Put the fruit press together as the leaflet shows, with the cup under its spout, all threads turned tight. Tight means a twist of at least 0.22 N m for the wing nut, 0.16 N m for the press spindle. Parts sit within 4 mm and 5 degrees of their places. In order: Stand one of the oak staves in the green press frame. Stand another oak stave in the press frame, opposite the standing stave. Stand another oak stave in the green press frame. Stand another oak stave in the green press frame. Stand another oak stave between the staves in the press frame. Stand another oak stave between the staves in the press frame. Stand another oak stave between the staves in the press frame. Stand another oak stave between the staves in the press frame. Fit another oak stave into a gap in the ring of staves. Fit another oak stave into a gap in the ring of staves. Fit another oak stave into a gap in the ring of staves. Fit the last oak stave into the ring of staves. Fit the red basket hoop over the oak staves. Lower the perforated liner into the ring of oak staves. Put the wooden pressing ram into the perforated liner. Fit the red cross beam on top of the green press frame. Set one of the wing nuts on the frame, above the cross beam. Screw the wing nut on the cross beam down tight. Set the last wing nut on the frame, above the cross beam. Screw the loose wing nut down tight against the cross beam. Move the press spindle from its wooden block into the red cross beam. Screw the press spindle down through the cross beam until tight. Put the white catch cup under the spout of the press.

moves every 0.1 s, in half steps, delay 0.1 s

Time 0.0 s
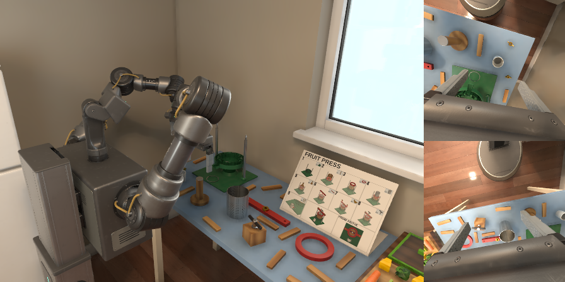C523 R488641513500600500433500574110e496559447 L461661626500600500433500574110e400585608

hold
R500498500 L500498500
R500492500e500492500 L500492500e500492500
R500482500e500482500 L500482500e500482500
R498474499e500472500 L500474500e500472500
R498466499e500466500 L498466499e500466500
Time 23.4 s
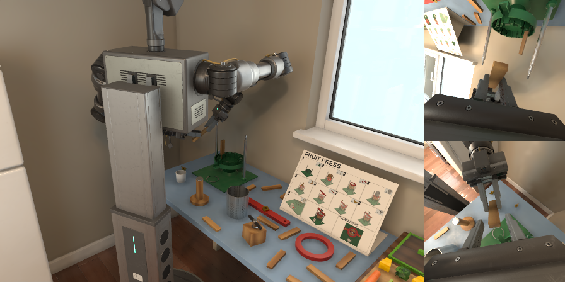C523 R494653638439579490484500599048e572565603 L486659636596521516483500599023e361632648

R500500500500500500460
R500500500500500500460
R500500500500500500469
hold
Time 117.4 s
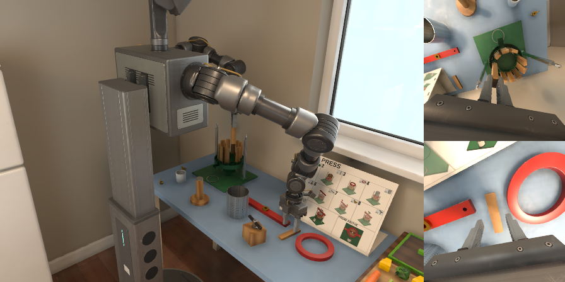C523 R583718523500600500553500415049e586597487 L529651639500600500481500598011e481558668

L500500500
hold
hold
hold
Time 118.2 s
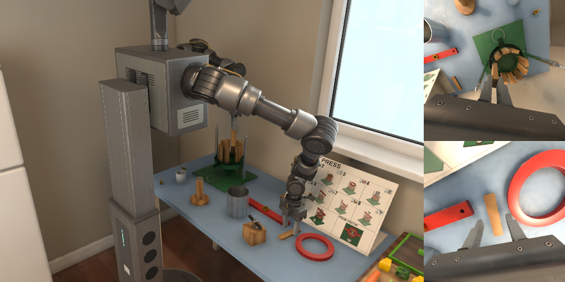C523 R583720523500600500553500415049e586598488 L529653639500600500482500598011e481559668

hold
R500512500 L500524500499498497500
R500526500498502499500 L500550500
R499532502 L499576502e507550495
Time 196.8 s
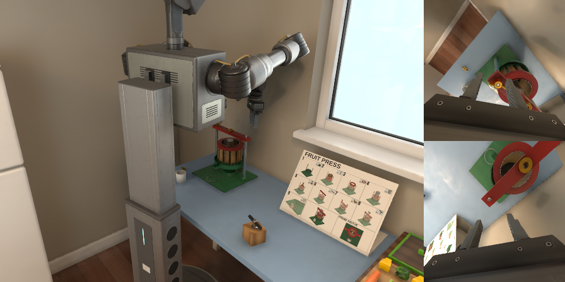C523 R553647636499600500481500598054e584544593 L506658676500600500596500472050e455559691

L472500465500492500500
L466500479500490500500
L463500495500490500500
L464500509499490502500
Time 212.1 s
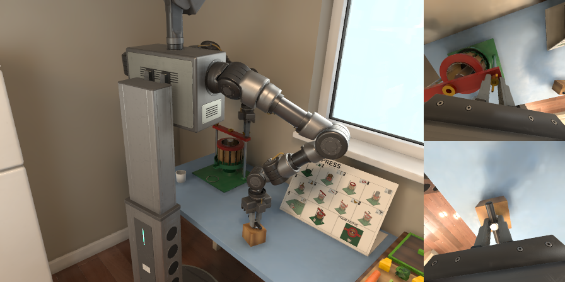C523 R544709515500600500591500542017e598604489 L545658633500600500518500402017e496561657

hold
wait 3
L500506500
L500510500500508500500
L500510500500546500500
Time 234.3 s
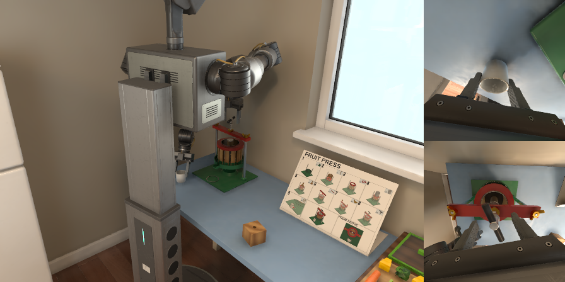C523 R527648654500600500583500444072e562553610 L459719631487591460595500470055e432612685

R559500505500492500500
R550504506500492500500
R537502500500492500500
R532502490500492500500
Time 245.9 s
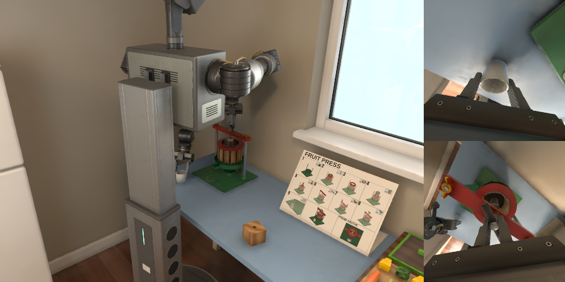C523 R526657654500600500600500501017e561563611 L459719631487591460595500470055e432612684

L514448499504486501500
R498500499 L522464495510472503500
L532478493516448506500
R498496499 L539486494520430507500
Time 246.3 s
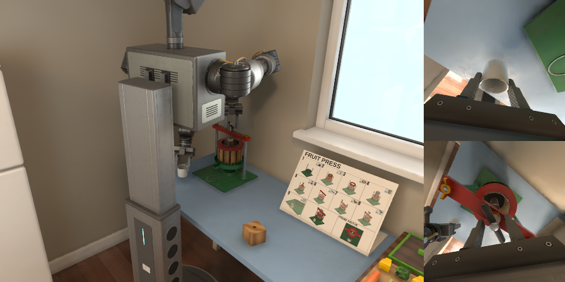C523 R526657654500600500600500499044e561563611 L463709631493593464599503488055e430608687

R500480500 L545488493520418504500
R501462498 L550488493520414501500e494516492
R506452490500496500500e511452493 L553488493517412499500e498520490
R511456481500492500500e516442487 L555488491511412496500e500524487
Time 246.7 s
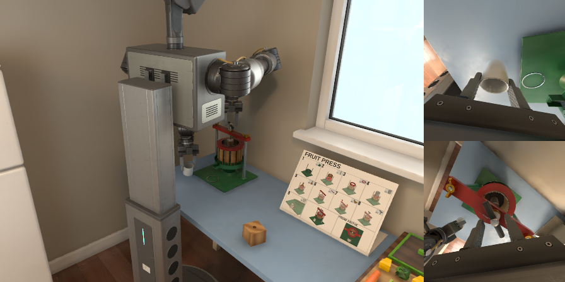C523 R526651653500600500600500500044e562558610 L473707629509597477589503546055e428611685

R516470469500478500500e523452482 L555486491506412492500e497526485
R521484460500464500500 L552486491505412491500
R530496439500446500500 L550486493502412488500
R543500421500432500500 L552486494499412483500
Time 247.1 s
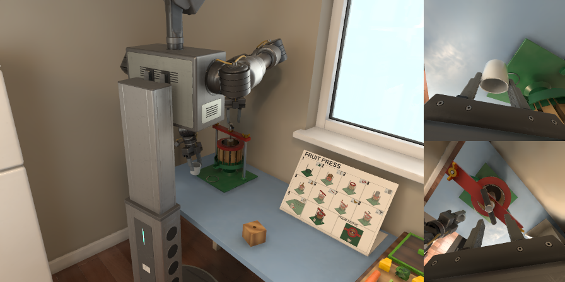C523 R530647645500600501597499523044e569551606 L483704628524597491547496588055e428617682

R550500406499426502500 L549486494496414481500e484540473
R550498404500424500500e572488443 L545488493492418478500e479542469
R548498407500426500500 L538496495493434481500e479538472
R541498417498434499500 L533508499494452485500e482532475
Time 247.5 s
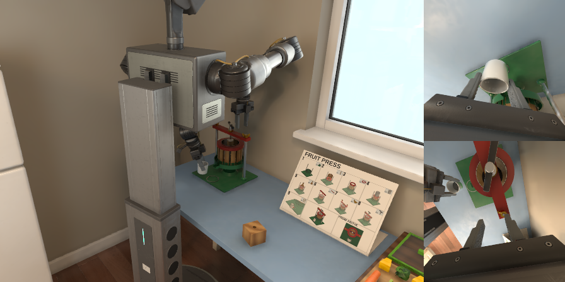C523 R540647627500600501573499569044e583548595 L492702627538592505493498600055e425625676

R533498436497448500500 L527526505495474490500e493520481
R523500454497462500500 L522538508498490496500
R512502476500480500500 L512530508
R505500491500492500500
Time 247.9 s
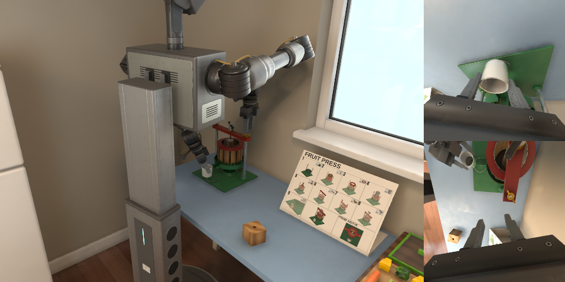C523 R545647617500600500551500586044e589546589 L497708628541591508481500598055e424628673

hold
hold
R497500500 L500500500
hold
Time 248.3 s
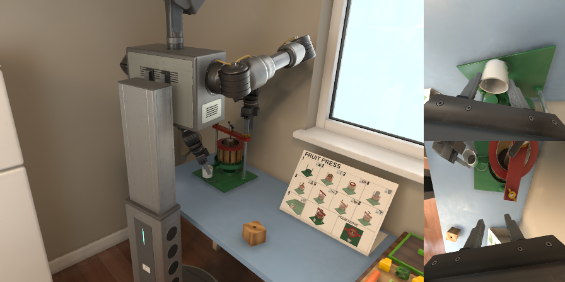C523 R545647617500600501550500587044e590546588 L497708628541591508481500598055e424629673

hold
hold
hold
R498500499 L504514501
L509528505500500497500
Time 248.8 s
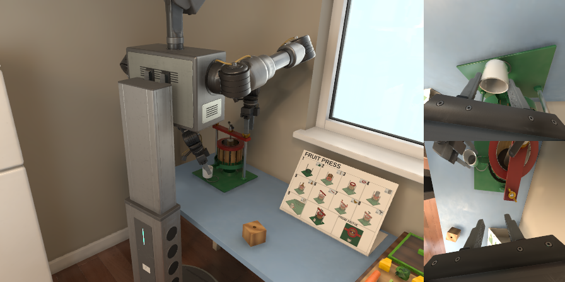C523 R545647617500600500550500587044e589546588 L497709628541591508481500598055e424629673

L517532511
L523524517
L527512520
L526506522
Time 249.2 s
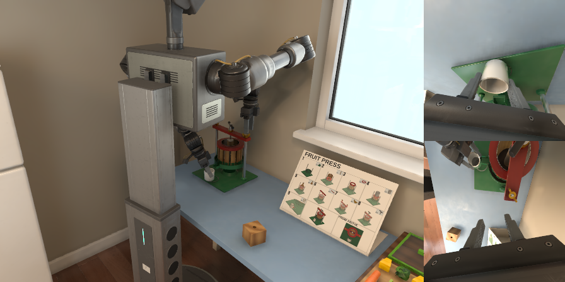C523 R545647616500600500550500587044e589546588 L501714631542590508481500598055e426630672

L518506515e516494503
L509512508
hold
hold
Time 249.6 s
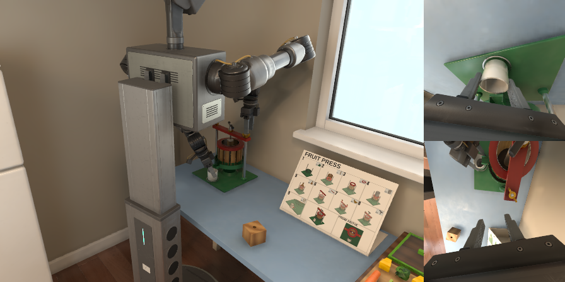C523 R545647616500600500550500587044e589546588 L504716634543590508481500598055e429629672

hold
R500484500 L497502500500500500521
R500470500
R500462500
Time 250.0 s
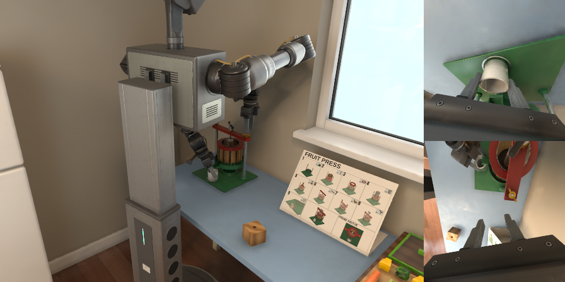C523 R545645616500600501550500587044e589546588 L504716634543590508481500598055e428629672

R500466500
R500478500
L498496499
L491478495
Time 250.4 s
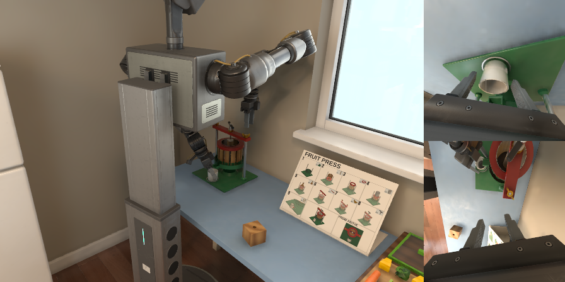C523 R545639616500600501550500587044e589540586 L504716633543590508481500598076e428629672

L477458493
L454444495
L429442500e441472529
L403456510e416468531
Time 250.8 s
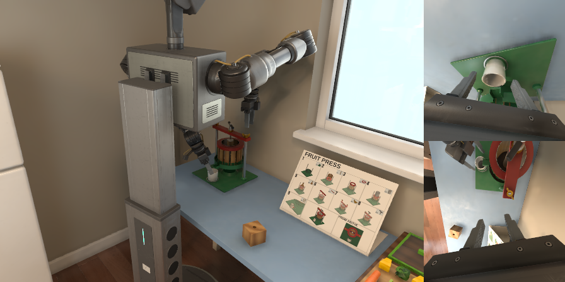C523 R545639616500600500550500587044e589540586 L498708633543590508481500598076e424628674

L385470515e390466525
L375480520e371464514
L375480520
L381482520
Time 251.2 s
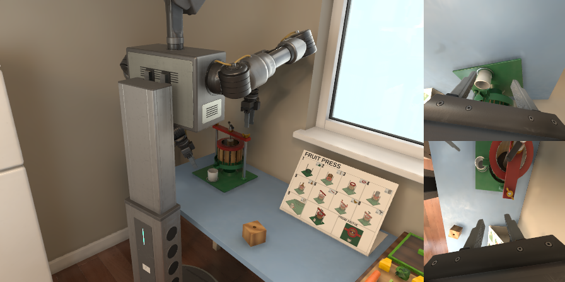C523 R545639617500600500550500587044e589540586 L472701636542590508481500598076e397619679

L388484518
L408486516
L436490511
L466494506
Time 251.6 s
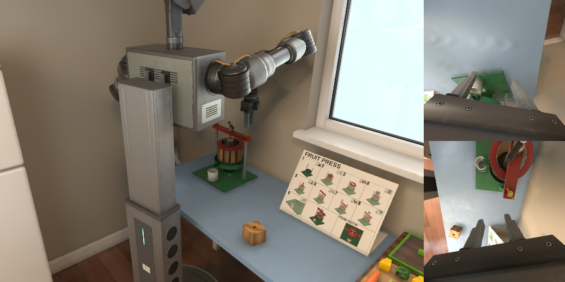C523 R545639616500600500550500587044e589540586 L453698639543590508481500598076e376611676

hold
hold
hold
hold
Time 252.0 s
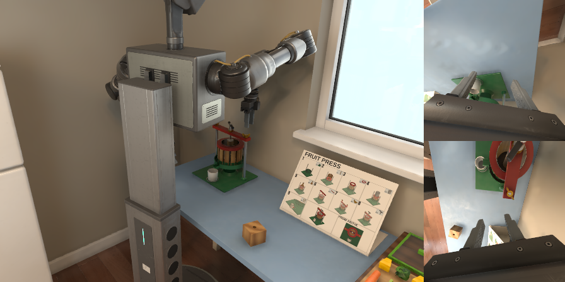C523 R545639616500600500550500587044e589540586 L452698640543590508481500598076e374610675

hold
hold
L498502499
hold
hold
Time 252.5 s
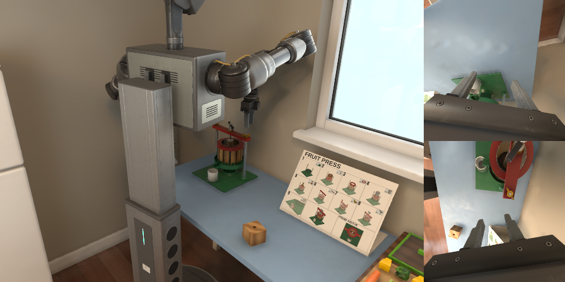C523 R545639616500600500550500587044e589540586 L452698639543590508481500598076e374610675

hold
hold
hold
hold
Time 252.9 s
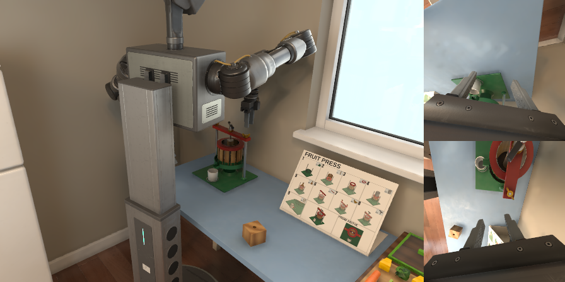C523 R545639616500600500550500587044e589540586 L452698639543590508481500598076e374610675

hold
hold
hold
hold
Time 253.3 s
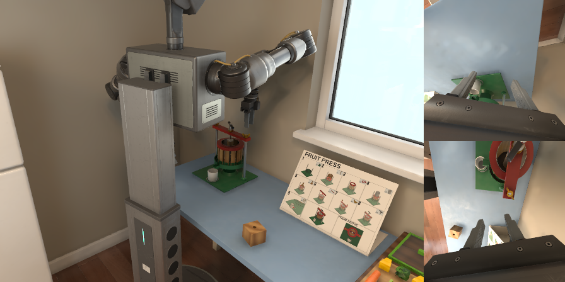C523 R545639616500600500550500587044e589540586 L452698639543590508481500598076e374610675

done
